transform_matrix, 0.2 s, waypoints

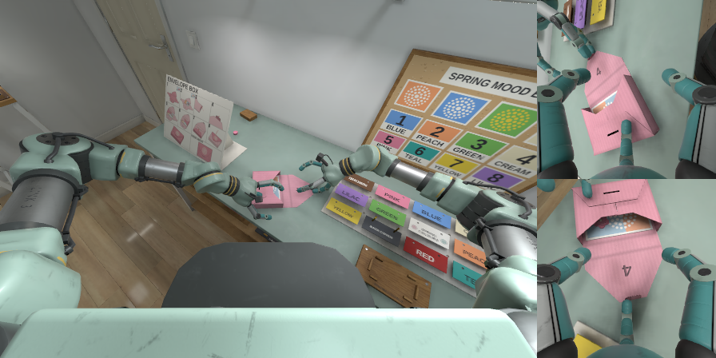R 519 -148 57, 12 71 -70, 79 -49 -36, 106, tips 0 -60 147, 52 30 147, -54 32 146. L 431 -2 74, 13 -70 -70, -97 4 -23, 105, tips 0 60 147, 52 -30 147, -52 -30 146. Base. Head 0 52. Camera 101 -1 619, 61 0 -79, 0 -100 0
right matrix: 0.596 0.794 0.122 0.519 0.510 -0.491 0.706 -0.148 0.621 -0.358 -0.698 0.057; gripper: 0.106; thumb: 0.000 -0.060 0.147; index: 0.052 0.030 0.147; middle: -0.054 0.032 0.146
left matrix: -0.189 -0.973 0.131 0.431 -0.712 0.044 -0.701 -0.002 0.676 -0.226 -0.701 0.074; gripper: 0.105; thumb: 0.000 0.060 0.147; index: 0.052 -0.030 0.147; middle: -0.052 -0.030 0.146
base: 0.000 0.000 0.000
head: 0.000 0.907

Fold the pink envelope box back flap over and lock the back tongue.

right matrix: 0.595 0.794 0.122 0.519 0.506 -0.489 0.711 -0.147 0.624 -0.361 -0.693 0.064; gripper: 0.104; middle: -0.052 0.030 0.146
left matrix: -0.186 -0.974 0.127 0.431 -0.710 0.043 -0.703 -0.002 0.680 -0.221 -0.699 0.073; gripper: 0.109; thumb: 0.000 0.060 0.146; index: 0.053 -0.031 0.147; middle: -0.057 -0.031 0.146
head: -0.002 0.906
